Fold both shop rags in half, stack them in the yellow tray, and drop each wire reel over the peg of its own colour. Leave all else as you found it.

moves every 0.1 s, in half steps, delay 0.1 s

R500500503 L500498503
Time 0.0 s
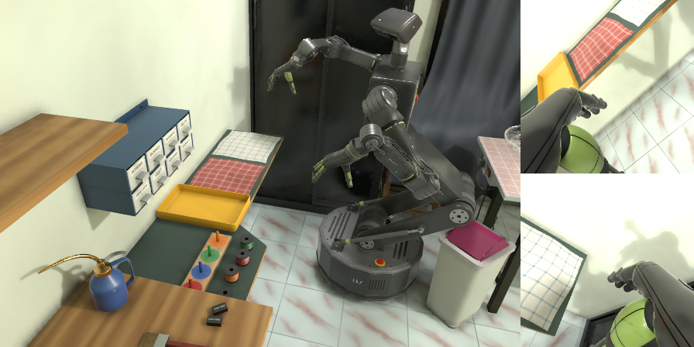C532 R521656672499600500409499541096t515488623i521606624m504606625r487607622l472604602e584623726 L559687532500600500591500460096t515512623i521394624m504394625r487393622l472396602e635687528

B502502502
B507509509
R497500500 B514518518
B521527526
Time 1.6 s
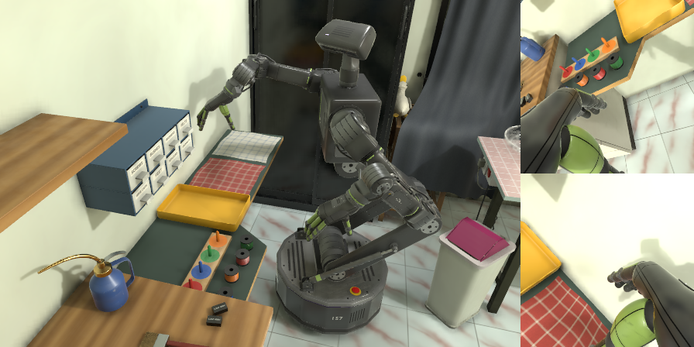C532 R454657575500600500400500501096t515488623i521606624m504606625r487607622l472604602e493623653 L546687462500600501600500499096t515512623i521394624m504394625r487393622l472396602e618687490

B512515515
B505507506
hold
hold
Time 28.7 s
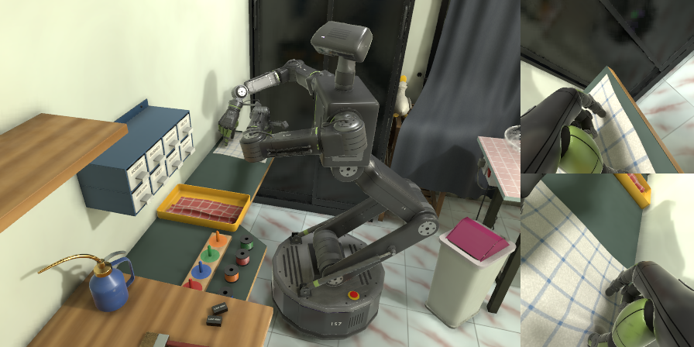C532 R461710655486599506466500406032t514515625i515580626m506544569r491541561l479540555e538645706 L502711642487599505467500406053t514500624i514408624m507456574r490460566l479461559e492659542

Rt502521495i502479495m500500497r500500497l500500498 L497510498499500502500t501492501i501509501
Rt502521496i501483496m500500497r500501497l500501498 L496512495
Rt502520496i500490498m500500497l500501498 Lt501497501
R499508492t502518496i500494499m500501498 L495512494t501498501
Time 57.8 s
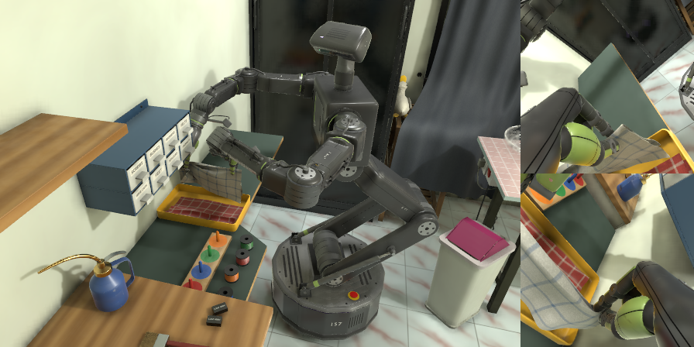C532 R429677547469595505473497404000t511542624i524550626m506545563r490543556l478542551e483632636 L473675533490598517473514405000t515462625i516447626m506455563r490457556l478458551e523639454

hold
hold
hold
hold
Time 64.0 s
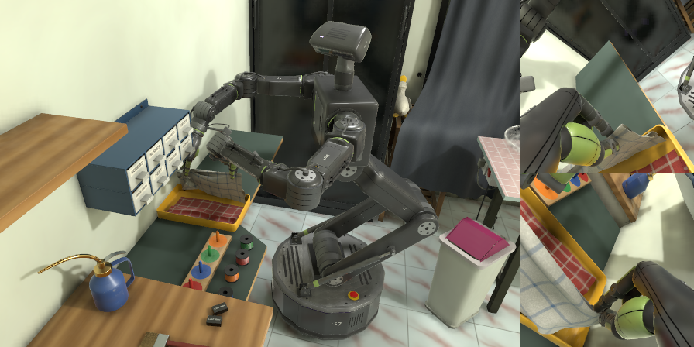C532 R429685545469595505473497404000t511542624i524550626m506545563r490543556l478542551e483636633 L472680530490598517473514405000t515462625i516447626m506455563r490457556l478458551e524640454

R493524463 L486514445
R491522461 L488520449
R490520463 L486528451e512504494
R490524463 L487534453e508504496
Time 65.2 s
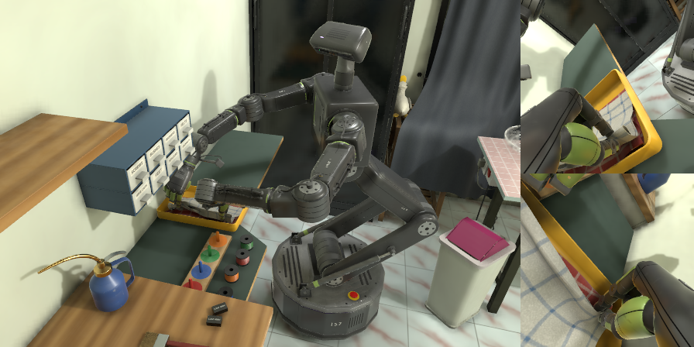C532 R423704524469595505473497404000t511542624i524550626m506545563r490543556l478542551e488649605 L465703505490598517473514405000t515462625i516447626m506455563r490457556l478458551e529648451

hold
L503496502
hold
Rt505513495i496486494
R502496501t505506497i495492496m500500503r500499502l500499501
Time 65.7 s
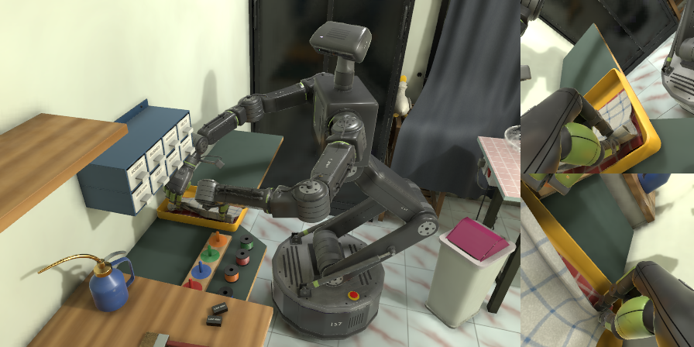C532 R422704524469595505473497404000t511542624i524550626m506545563r490543556l478542551e488650605 L465703505490598517473514405000t515462625i516447626m506455563r490457556l478458551e529648451

R502494501t504491500i493506500m500499506r500499503l500499503 L502498501
R503492502t505482501i495519500m500499510r500498508l501498507
R503488502t506482501i496521499m500499508r500499505l501499504
R503476502500500503500m500500505
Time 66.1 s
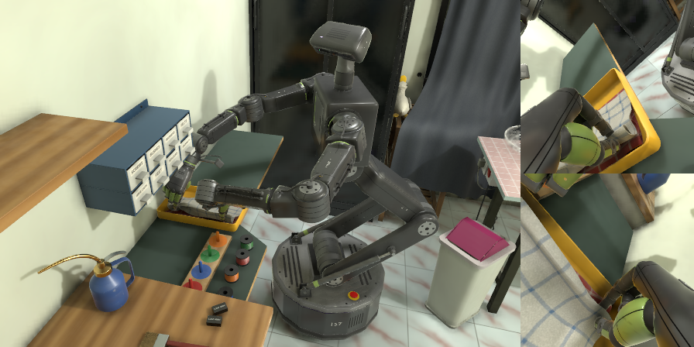C532 R422703524469595505473497404008t515529624i517562626m506543571r490541562l479539556e488650605 L465703505490598517473514405000t515462625i516447626m506455563r490457556l478458551e529648451

R503464502503500507500t500496500i498506500r500500502l500500502
R503464502505502516500l500499502
R506472502507502525500i500499500l500500502
R504480501507500525500r500500502l500500501e496490512
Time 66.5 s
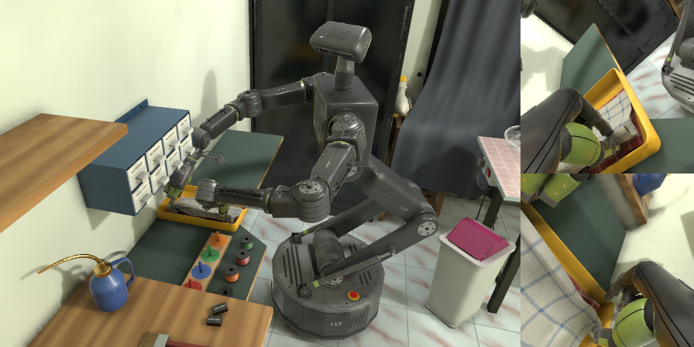C532 R422697524461592508473497404021t515522624i515573625m506544574r490540564l479539558e487646607 L465703505490598517473514405000t515462625i516447626m506455563r490457556l478458551e529648451

R503486502504500518500i500499500e499502509
R504492501
R502496501500500503500
hold
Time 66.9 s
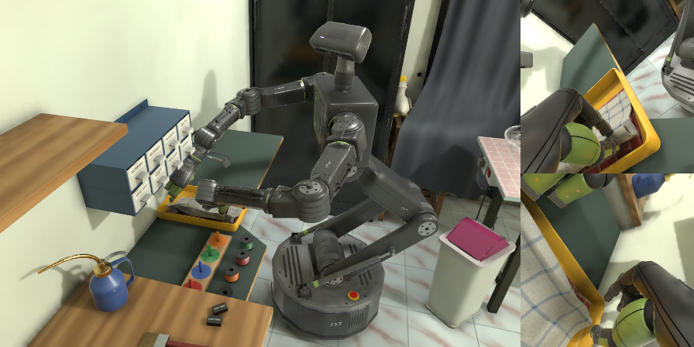C532 R422695524451587511473497404021t515522624i515572625m506544574r490540566l478539559e486644609 L465703505490598517473514405000t515462625i516447626m506455563r490457556l478458551e529648451

hold
R499504502502500497500
R494512501506500495500
R491522499509500494500
R488528499510500493500
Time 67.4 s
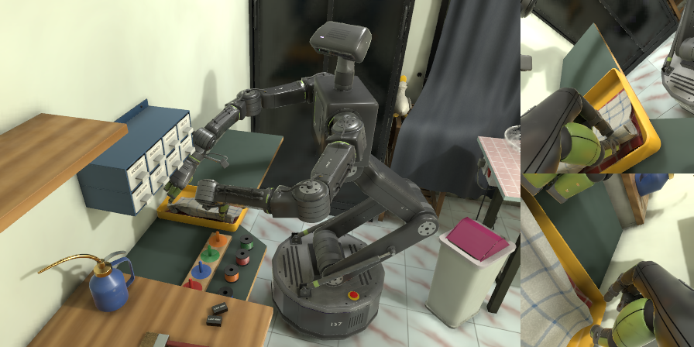C532 R421696524453587513473500404020t515522624i515572625m506544574r490540566l478539559e486645607 L465703505490598517473514405000t515462625i516447626m506455563r490457556l478458551e529648451

R490530500506500495500
R494528501
R498524503
R500516503
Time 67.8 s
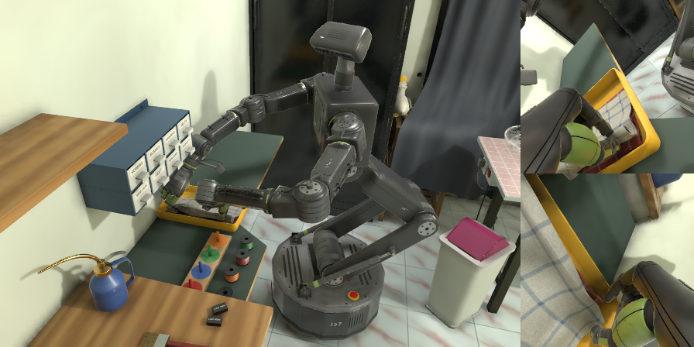C532 R419703524456588517473505404020t515522624i515572625m506544574r490540566l478539559e490649599 L465703505490598517473514405000t515462625i516447626m506455563r490457556l478458551e529648451

hold
hold
hold
Rt500505500i500495500
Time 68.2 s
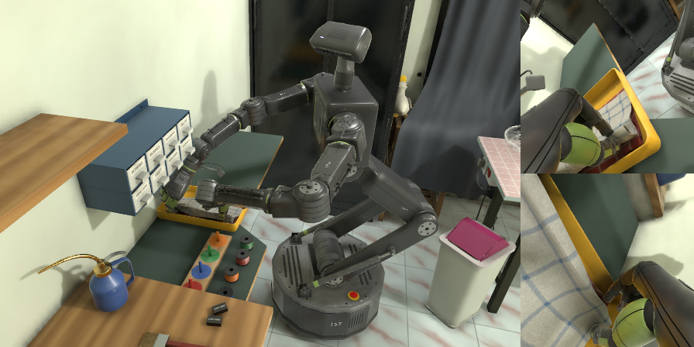C532 R419705524456588517473505404020t515522624i515572625m506544574r490540566l478539559e490650598 L465703505490598517473514405000t515462625i516447626m506455563r490457556l478458551e529648451

R502498504
Rt500505500i500495500
Rt500504500i500495500
Rt499504500i500495500
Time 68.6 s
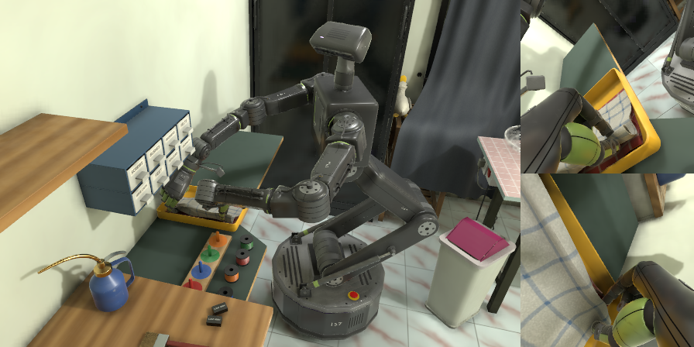C532 R418706524456588517473505404013t515527624i515567625m506544574r490540566l478539559e490650599 L465703505490598517473514405000t515462625i516447626m506455563r490457556l478458551e529648451

Rt499504500i500495500
Rt500504500i501495500
Rt500505500i500494500
Rt500505500i500494500
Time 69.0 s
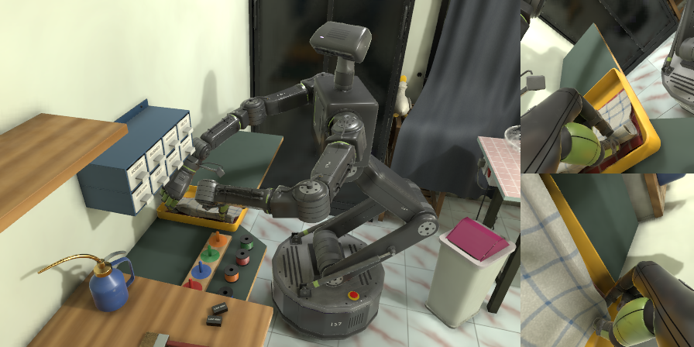C532 R418706524456588517473505404005t515532624i516560626m506544574r490540566l478539559e490650599 L465703505490598517473514405000t515462625i516447626m506455563r490457556l478458551e529648451

Rt500505500i501494500
Rt500505500i501494500
Rt500505500i501493499
Rt500506499i501493498
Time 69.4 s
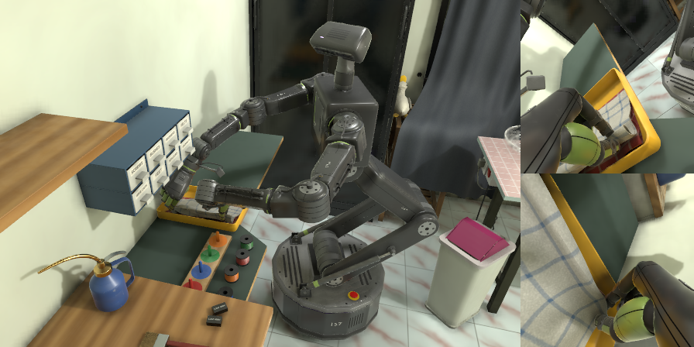C532 R418706524456588517473505404000t515537625i516555626m506544574r490540566l478539559e490650599 L465703505490598517473514405000t515462625i516447626m506455563r490457556l478458551e529648451

Rt500507499i501493498
Ri500497499
Rt500509497i501491497m500500499r500500499
Rt501515495i502485495m500500497r500500497l501500498
Rt501518493i503482493
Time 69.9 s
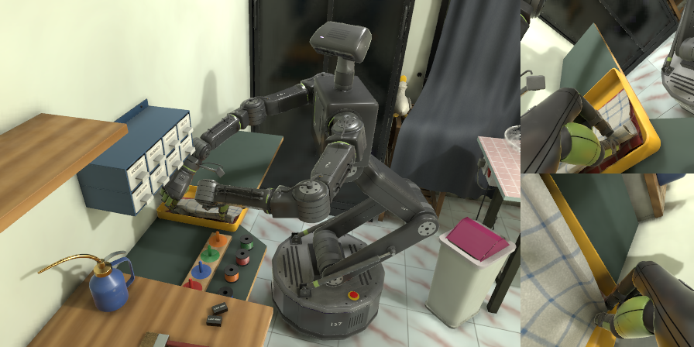C532 R418706524456588517473505404000t515538626i516553626m506544574r490540566l478539559e490650599 L465703505490598517473514405000t515462625i516447626m506455563r490457556l478458551e529648451

Rm500500497r500500497l501501497
Rt501518493m500500497r499500497
Rm500500497l500500498
Ri499484493m500500497r500500497l500500498
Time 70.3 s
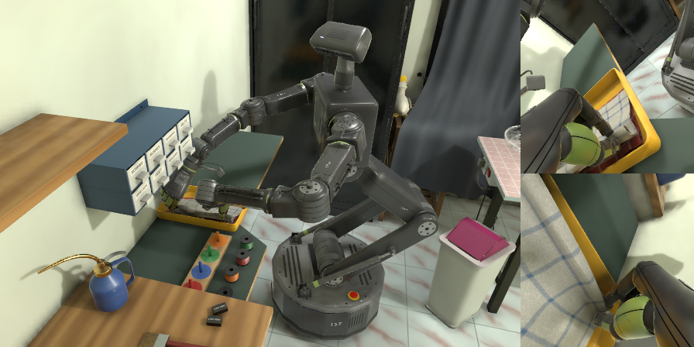C532 R418706524456588517473505404000t516539625i521551626m506544570r490540562l479540556e490650599 L465703505490598517473514405000t515462625i516447626m506455563r490457556l478458551e529648451

Rm500500497l500500498
Rm500500497r500501497l500501498
R503494502m500500497r500501497l500501498 L502496504
R502486504l500501498 L504488508
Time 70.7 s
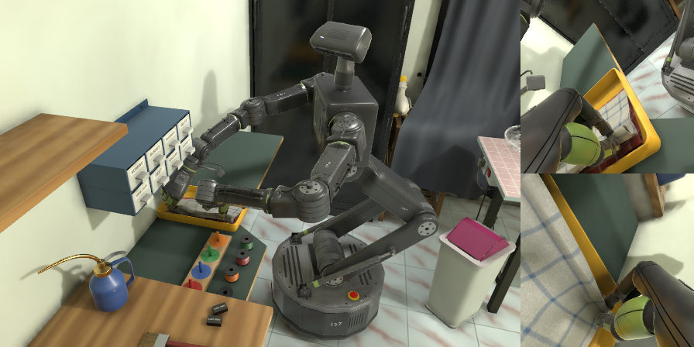C532 R418706524456588517473505404000t513539625i517552626m506544566r490541559l479540553e490650599 L465703505490598517473514405000t515462625i516447626m506455563r490457556l478458551e529648451

R503476507m500501498r500501498 L505478514
R507466515l500501499 L506470519
R508464520r499501499 L507468525e501486498
R508470520r499501499 L506472522
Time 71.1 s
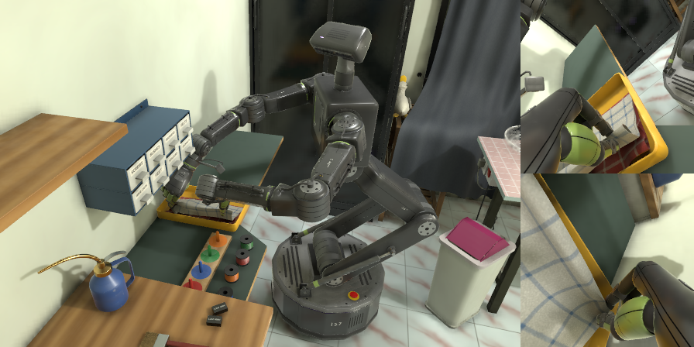C532 R419701525456588517473505404000t513539625i517552626m506545563r490542556l478541551e489648602 L466699508490598517473514405000t515462625i516447626m506455563r490457556l478458551e529647451

R507480515 L505480514
R504488508r500501500 L504488508
hold
L502498501
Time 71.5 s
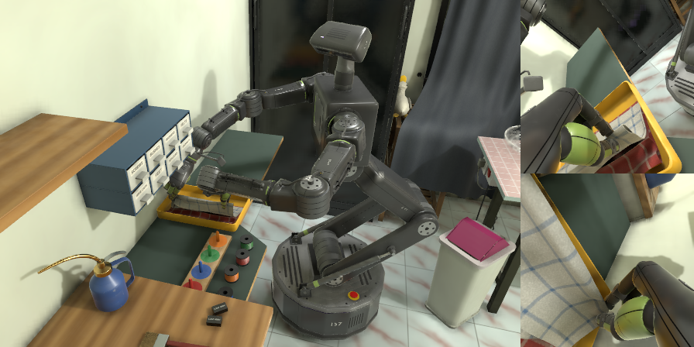C532 R420697528456588517473505404000t513539625i517552626m506545563r490543556l478542551e487645607 L466695511490598517473514405000t515462625i516447626m506455563r490457556l478458551e529645451

hold
hold
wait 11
R505482511 L505484511
R508466520 L508470523
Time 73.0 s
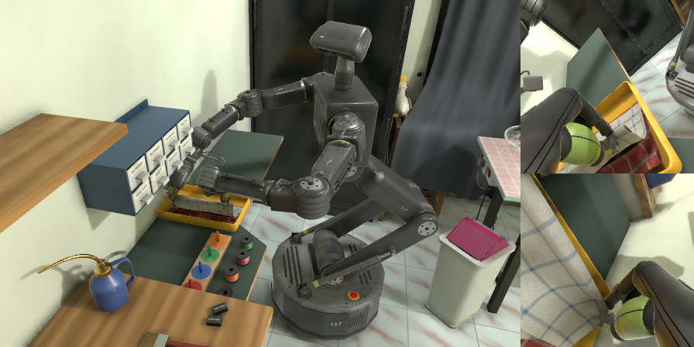C532 R420697528456588517473505404000t513539625i517552626m506545563r490543556l478542551e487645607 L467695511490598517473514405000t515462625i516447626m506455563r490457556l478458551e529645451

R509450531e487468535 L511456535
R512442538500500500500e487460542 L514448545
R511440545 L516448549
R515444548 L517452552
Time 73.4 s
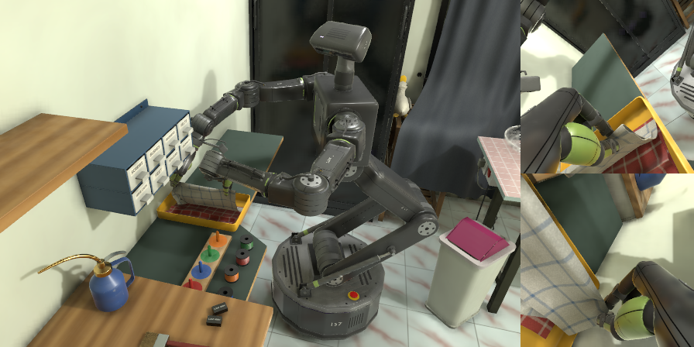C532 R422686535456588517473505404000t513539625i517552626m506545563r490543556l478542551e484639615 L469685519490598517473514405000t515462625i516447626m506455563r490457556l478458551e528643451

R514446552 L518456557
R514450552 L518460557e480482510
R513462544 L516468546
R509474531 L512478531
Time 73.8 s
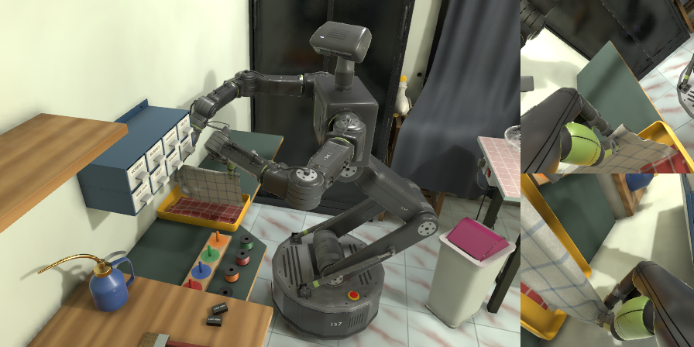C532 R424675546455588517473505404000t513539625i517552626m506545563r490543556l478542551e483633628 L472676531490598517473514405000t515462625i516447626m506455563r490457556l478458551e524639453

R504484515 L505490516
R502494504
L502498501
hold
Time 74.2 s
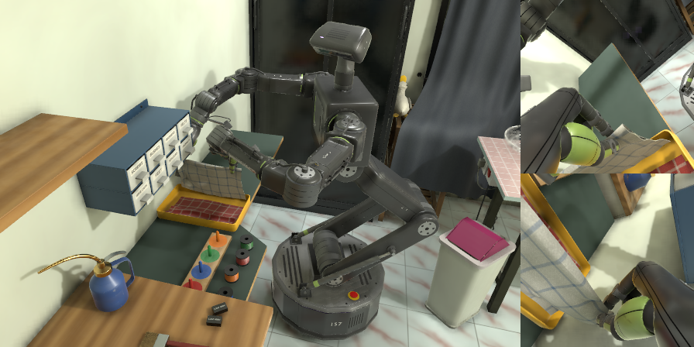C532 R425673548456588517473505404000t513539625i517552626m506545563r490543556l478542551e483631632 L473675533490598517473514405000t515462625i516447626m506455563r490457556l478458551e523638454

hold
hold
hold
hold
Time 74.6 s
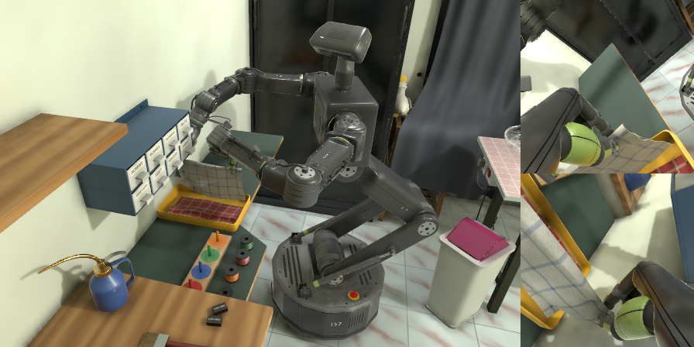C532 R425673548456588517473505404000t513539625i517552626m506545563r490543556l478542551e483631632 L473675533490598517473514405000t515462625i516447626m506455563r490457556l478458551e523638454

hold
hold
hold
hold
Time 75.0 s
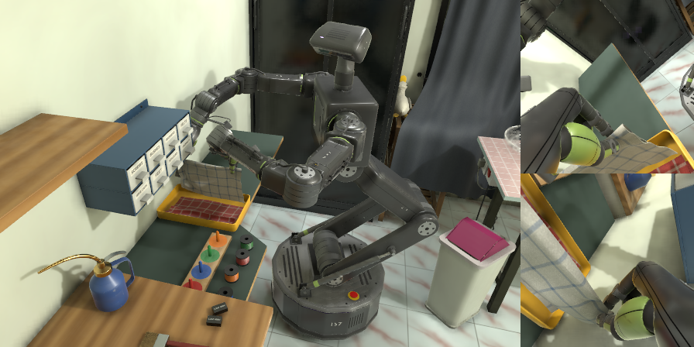C532 R425673548456588517473505404000t513539625i517552626m506545563r490543556l478542551e483631632 L473675533490598517473514405000t515462625i516447626m506455563r490457556l478458551e523638454

hold
hold
hold
R501510508 L503510512
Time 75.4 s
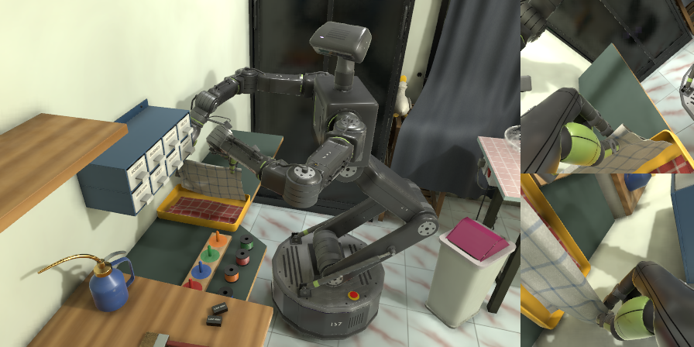C532 R425673548456588517473505404000t513539625i517552626m506545563r490543556l478542551e483631632 L473675533490598517473514405000t515462625i516447626m506455563r490457556l478458551e523638454

R499522512 L503522517
R496526499 L499524502
R494524478 L495520479
R493524463 L491516464
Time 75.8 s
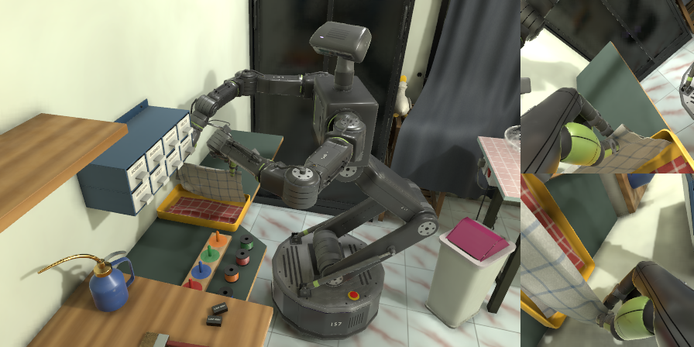C532 R424678548456588517473505404000t513539625i517552626m506545563r490543556l478542551e483634632 L472679534490598517473514405000t515462625i516447626m506455563r490457556l478458551e522640455

R491522461 L491514461
R495522476e500506466 L493508473
R501522496e500508490 L497504488
R505514516e497508510 L503502507
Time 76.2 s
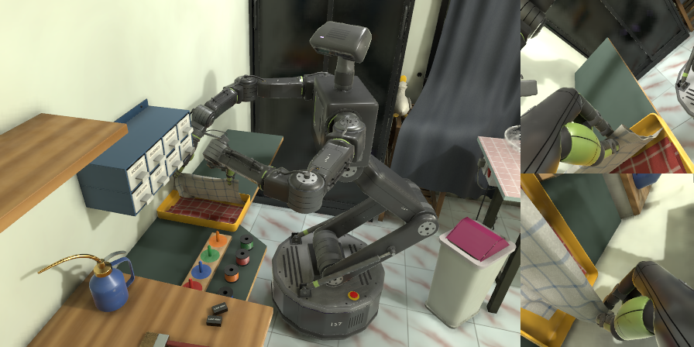C532 R422684541456588518473506404000t513539625i517552626m506545563r490543556l478542551e483636624 L470682527490598517473514405000t515462625i516447626m506455563r490457556l478458551e525641453

R509510531 L507502517
R511506535 L509502521
R510504530 L507502517
R505506514 L503506507
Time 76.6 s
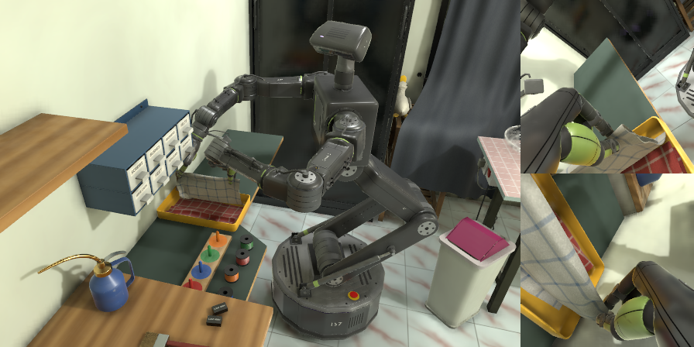C532 R424686547456588517473505404000t513539625i517552626m506545563r490543556l478542551e483638630 L471683530490598517473514405000t515462625i516447626m506455563r490457556l478458551e524641453

R499512494 L499510492
R494520474 L494516474
R489524460 L491524461
R488532452 L489534455
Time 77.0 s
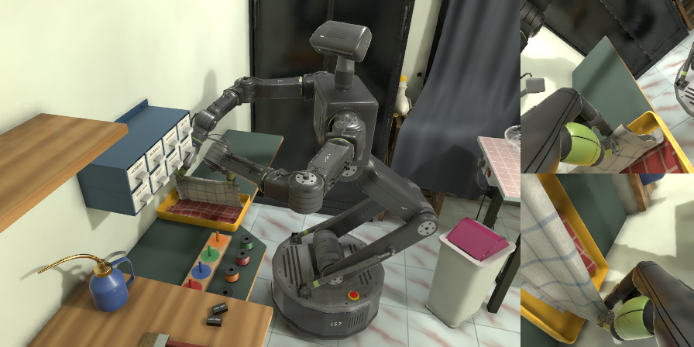C532 R423690544456588517473505404000t513539625i517552626m506545563r490543556l478542551e483640628 L470687526490598517473514405000t515462625i516447626m506455563r490457556l478458551e525643453

R488540449 L487542453
R488544452 L487548456
R491542459 L490550463
R494536468 L493542473e503510500
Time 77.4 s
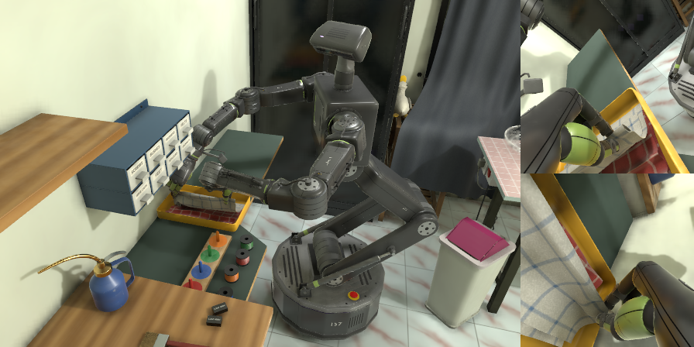C532 R420699533456588518473506404000t513539625i517552626m506545563r490543556l478542551e485645614 L467697516490598517473514405000t515462625i516447626m506455563r490457556l478458551e528646452

R495528479 L496530482e500504500
R499514492 L499516494
hold
R503496502
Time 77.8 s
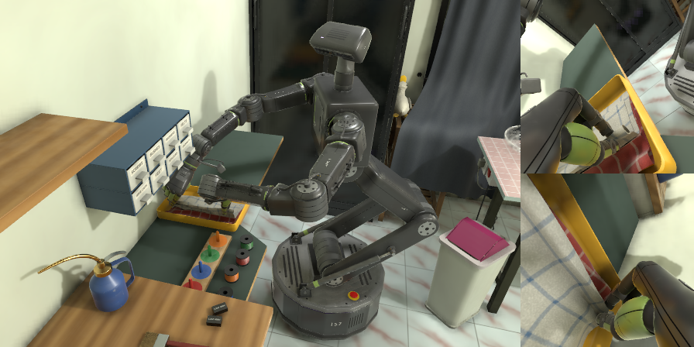C532 R419705529456588517473506404000t513539625i517552626m506545563r490543556l478542551e487650606 L466703513490598517473514405000t515462625i516447626m506455563r490457556l478458551e528648452

R503498502 L502496501
hold
hold
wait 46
R501498498t503514495i502486495m500500501r500500501 L501498498t501485495i502513495m500500501r500500501l500501501
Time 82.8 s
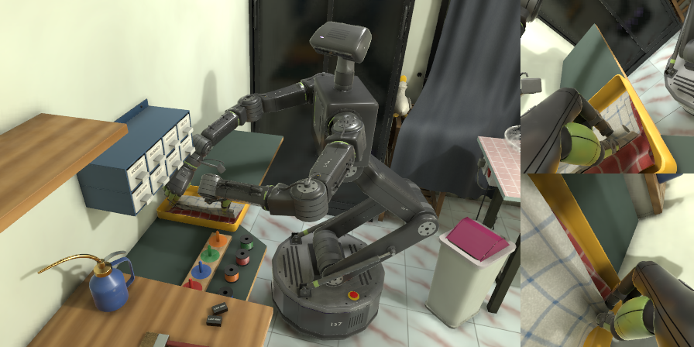C532 R419705529456588517473505404000t513539625i517552626m506545563r490543556l478542551e487650606 L466703513490598517473514405000t515462625i516447626m506455563r490457556l478458551e528648452

R501500496t502503498i500498498m500499505r500500503l501498503 L501500496t501496497i501502498m500501505r500501502l500500503
R500500490t502492500i499511500m500499509r500499505l501499505 L499500492t500507499i499490500m500501509r500502505l501502504
R497500488t502490500i498517501m500501507r500498505l501498507 L498500486t500510500i498487500m500501508r500502508l501502507
R496498485t502489500i498517499m500500506 L496498482t500511500i498487500m500500505
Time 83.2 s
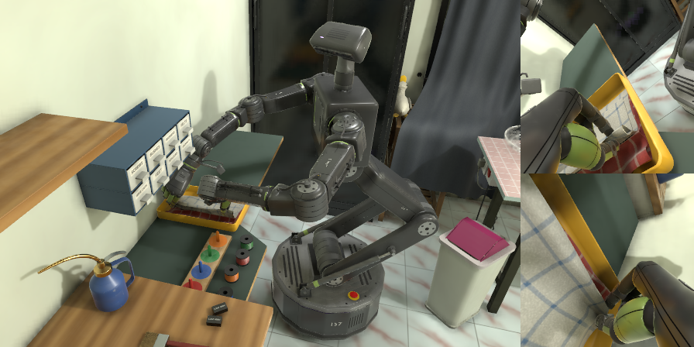C532 R418705527456588517473505404000t514535624i516556626m506544570r490542560l479540555e488650604 L466703511490598517473514405000t515464624i516443625m506456570r490459560l478460554e528648452

R497494483t500495500i499507499r500500502l500499503 L496496482t500506500i499494500r500500504l500501504
R499488484i500500499r500500502 L498490486m500500502r500500502
R499482492r500500502l500500501 L498482489m500500501
R502466504r500500502 L499468494
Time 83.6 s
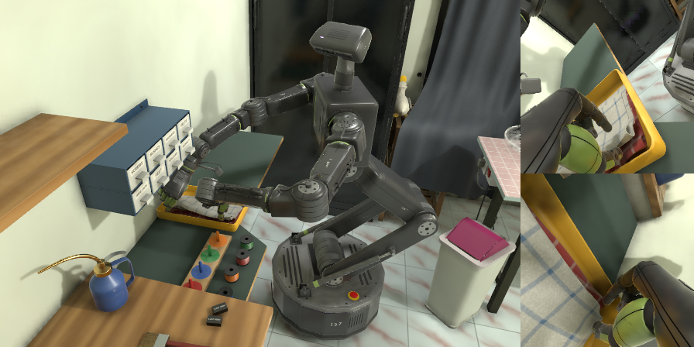C532 R417704523456588517473506404013t515527624i515567625m506544574r490541564l478539559e491650596 L465702507490598517473514405013t515473624i515434626m506456574r490460565l478461560e528648452

R505454511r500500502 L500456500
R505452514r500499501e488472523 L502452501
R505458514r500499501e490474517 L502458501t500499500
R504474508e495482506 L500474500
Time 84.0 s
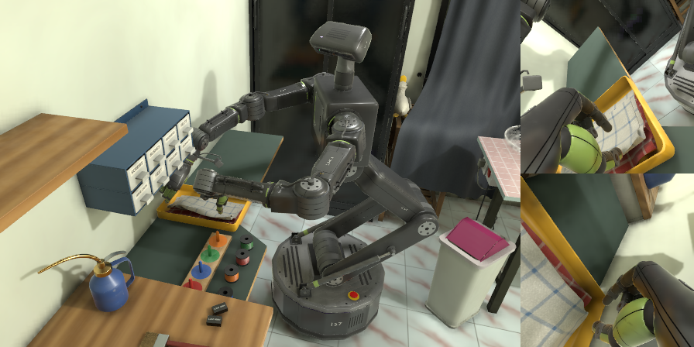C532 R418695525456588517473505404012t515528624i515566625m506544574r490541566l479539560e489646600 L465694506490598517473514405013t515473624i515434626m506456574r490460566l478461560e529645451

Re502494501 L502490501
hold
R503496502
Rt500494500i500506500 L502496501500498500500t500506500i500495500
